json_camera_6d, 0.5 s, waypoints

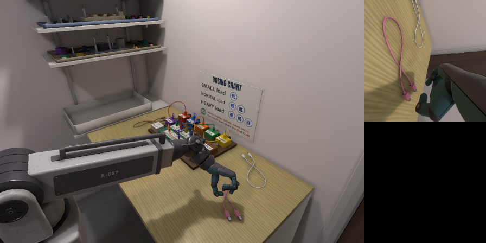R 168 279 754, 14 98 -15, 98 -11 19, 7, tips 18 29 104, 18 67 105, 6 36 86, -8 32 78, -18 32 71. Base. Camera 693, -3 -87 -49
{"arm": {"position": [0.168, 0.279, 0.754], "rotation": [-0.168, 0.170, 0.971, 0.976, -0.108, 0.188], "gripper": 0.007, "thumb": [0.018, 0.029, 0.104], "index": [0.018, 0.067, 0.105], "middle": [0.006, 0.036, 0.086], "ring": [-0.008, 0.032, 0.078], "little": [-0.018, 0.032, 0.071]}, "base": [0.000, 0.000, 0.000]}

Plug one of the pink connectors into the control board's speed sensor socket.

{"arm": {"position": [0.172, 0.328, 0.741], "rotation": [-0.125, 0.252, 0.960, 0.981, -0.116, 0.158], "gripper": 0.007, "thumb": [0.018, 0.029, 0.104], "index": [0.018, 0.067, 0.105], "middle": [0.006, 0.036, 0.086], "ring": [-0.009, 0.031, 0.077], "little": [-0.018, 0.033, 0.071]}, "base": [0.000, 0.000, 0.000]}
